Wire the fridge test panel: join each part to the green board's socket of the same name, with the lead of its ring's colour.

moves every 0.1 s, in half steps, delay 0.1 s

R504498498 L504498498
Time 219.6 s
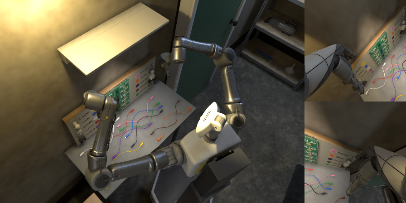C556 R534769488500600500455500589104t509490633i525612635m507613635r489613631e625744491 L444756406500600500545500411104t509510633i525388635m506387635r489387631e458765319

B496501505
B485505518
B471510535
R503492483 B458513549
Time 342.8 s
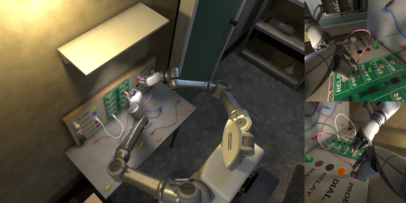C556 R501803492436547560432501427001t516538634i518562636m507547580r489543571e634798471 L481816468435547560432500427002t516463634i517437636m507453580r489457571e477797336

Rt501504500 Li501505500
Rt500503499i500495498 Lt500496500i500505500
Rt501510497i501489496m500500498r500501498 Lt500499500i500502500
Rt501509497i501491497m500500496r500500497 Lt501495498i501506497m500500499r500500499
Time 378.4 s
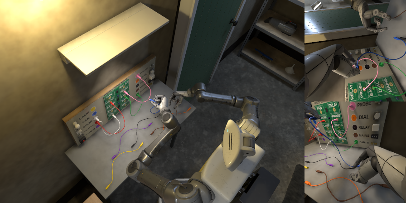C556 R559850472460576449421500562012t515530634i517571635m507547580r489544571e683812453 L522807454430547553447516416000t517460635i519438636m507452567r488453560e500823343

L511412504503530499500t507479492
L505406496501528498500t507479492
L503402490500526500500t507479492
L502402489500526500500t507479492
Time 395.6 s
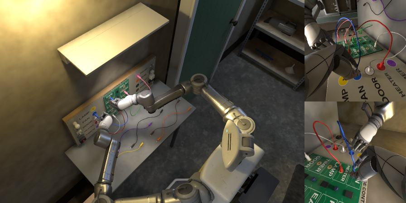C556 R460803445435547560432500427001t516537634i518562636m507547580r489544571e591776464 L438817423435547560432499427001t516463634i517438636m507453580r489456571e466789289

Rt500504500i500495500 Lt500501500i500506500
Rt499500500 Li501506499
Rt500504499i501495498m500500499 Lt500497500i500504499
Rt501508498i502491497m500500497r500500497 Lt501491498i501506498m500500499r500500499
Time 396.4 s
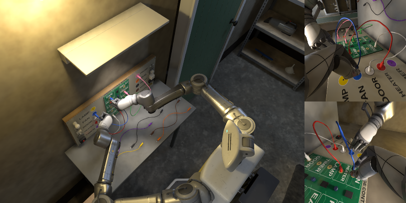C556 R460803445435547560432500427000t517540634i518557636m507547577r490544568e591776464 L438817423436547560432499427000t517461635i518444636m507453577r489456569e465789289

R490502513t501510497i501489496m500500497r500500497 L488498512t501489497i502511497m500500497r500500497
R487502518t501511497i501488496m500500497r500501497 L486498515t501488496i502512496m500500497r500500497
R487502522t501513496i502487495m500500497r500501497 L485502517t501486496i501513495m500500497r500499497
R487502522t501514495i502486494m500500497r500501497 L482502519t502485496i502514495m500500497r500499497
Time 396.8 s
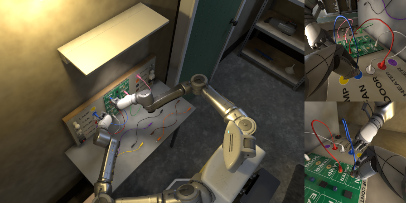C556 R459802446435547560432500426000t517540634i518557636m507547573r490544564e590775464 L437816424436547560432500427000t517461634i519445636m507453573r489456565e465787291

R486502524t501514495m500500497 L480502521t501485495i502515494m500500497r500499497
Rt501514496i502486495m500501497r499501498 L484500519t502485495m500500497
Rt501514496 Lt502484495i503515494m500499498r500499498
Rt501514496m500501499r500501499 Lt502483495m500499498
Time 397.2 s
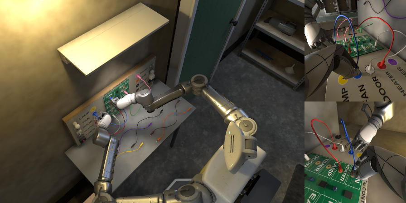C556 R458803446435547560433500426000t517540634i518556636m507547569r489545561e589775463 L436817424435548560432500427000t517461634i518446635m507453570r489455562e465787292

Rt501514496 Lt502483495m500499499r500498499
Rt501514496 Lt501487496i498511495
Rt501515495 Lt501493498i497506497m500500501r500500501
Rt501515495 Lt500493498m500500503r500501503
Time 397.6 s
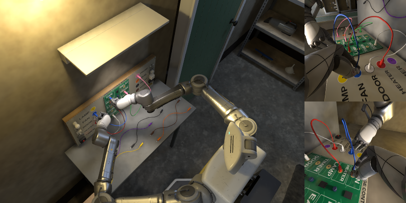C556 R458803446435547560432500426000t517540635i518556636m507548568r489546560e589775464 L435817424435548559432499426000t517457634i522448635m507452568r489453560e465787292

Rt501515495 Lt501491498i501505498
Rt501514496 Lt501489497i501506498
Rt501514496 Lt501488497i501507498
Rt501514496 Lt501487496i501508497m500500499r500500499
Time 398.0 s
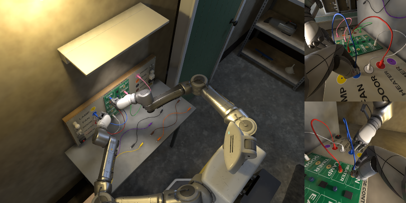C556 R458803446435547560432500426000t517540634i518556636m507548568r489546560e589775464 L436817424435548559432499427000t517459634i519450634m507452571r489454563e465787293

Rt501514495 Lt501486496i501510496
Rt501514495 Lt502484495i501510496m500500498r500499498
Rt501514496 Lt502482495
Rt501514496 Lt502481494
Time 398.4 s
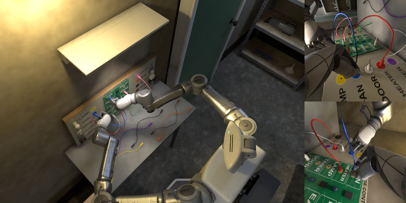C556 R458803446435547559433500426000t517540634i518556636m507548568r489546560e589775464 L435818425436548559432499427000t516462635i519453633m507452570r489454562e465787293

Rt501514496 Lt502481494m500500499r500500499
Rt501514496 Lt502481494
Rt501514496 Lt502481494
R495500516t501511496i502489496m500500501r500500501 L502486501t502485495i501504498m500500501r500501501
R505498503t500503499i500500499m500499506r500498505 L512486491t501494497i499493501m500501506r500502505
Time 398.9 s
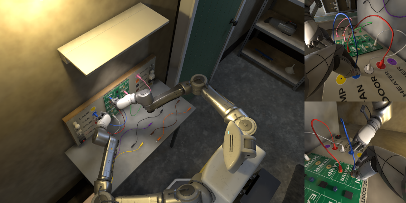C556 R458803446435547559433500426000t517540634i518556636m507548568r489546560e589775464 L435818425436548560432499427000t516461636i519453633m507452568r489453560e465787293

R518496490498502503500t499495500i499510500r500499506 L526484480504500500500t500504498i497479503m500499508r500503508
R530494476494500506500t499493500i499512499m500498509r500497508 L538482467507500497500t499506499m500501510r500501506
R543490463491500511500t499492500i499512499m500498505r500499506 L545484459511500490500t499507500i497481500m500500506r500501506
R549486462486500515500t499496500i499506500m500499504r500499505 L545488457515500486500i499493499m500500502
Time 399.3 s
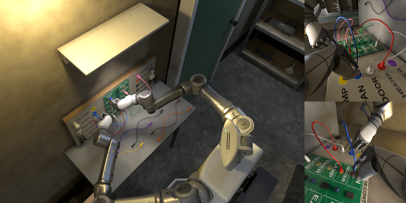C556 R461803444435548559432497427002t516537634i517563635m507547575r489544566e592778465 L439816422436547561432502427003t516464634i517437636m507452576r489456567e466790287

R547490465480500518500i499501500m500501502e538564502 L542492457520500482500t500501500i500499500m500500501
R544492470478500522500e540574496 L537494457524500479500r500500501
R545492471477500523500i500499500 L537494457525500478500
R546490469474502524500m500501501 L539492454525500478500
